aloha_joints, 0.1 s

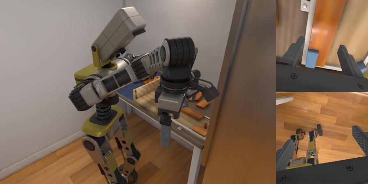R joints 118 -23 82 73 69 115 123, 453 -327 427, 0 0 -100, 0 -100 0, 110. L joints 52 59 -53 99 -108 97 8, 440 328 92, 0 1 -100, -43 -90 0, 63. Torso joints 457. Base. Camera 523 -689 748, -36 79 -50, 92 40 -4
[0.904, 1.022, -0.920, 1.730, -1.891, 1.684, 0.138, 0.58, 2.064, -0.408, 1.425, 1.279, 1.202, 2.010, 2.153, 1.00, 0.457, 0.000, 0.000, 0.000]

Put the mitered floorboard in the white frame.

[0.899, 1.028, -0.916, 1.722, -1.891, 1.680, 0.159, 0.63, 2.064, -0.408, 1.425, 1.280, 1.202, 2.010, 2.153, 1.00, 0.457, 0.000, 0.000, 0.000]
